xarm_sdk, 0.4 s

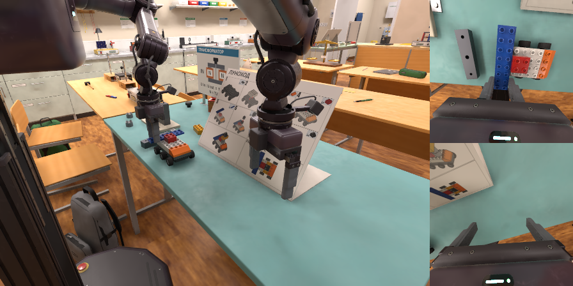R 457 -304 112, 0 0 -100, 0 -100 0, 110. L 281 110 67, 0 0 -100, 24 -97 0, 31. Base. Camera 190 -657 402, 34 83 -44, 92 -39 -2
right.set_servo_cartesian([457.2, -304.2, 111.6, -179.9, 0.1, 0.0])
right.set_gripper_position(850)
left.set_servo_cartesian([280.8, 109.9, 67.3, -179.8, -0.3, 13.6])
left.set_gripper_position(239)
base.move(0.0, 0.0, 0.0)

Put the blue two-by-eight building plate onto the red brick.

right.set_servo_cartesian([457.4, -304.3, 111.5, -179.9, 0.1, 0.0])
left.set_servo_cartesian([281.4, 110.2, 66.9, -179.8, -0.2, 13.6])
left.set_gripper_position(355)
base.move(0.2, -0.1, 0.0)
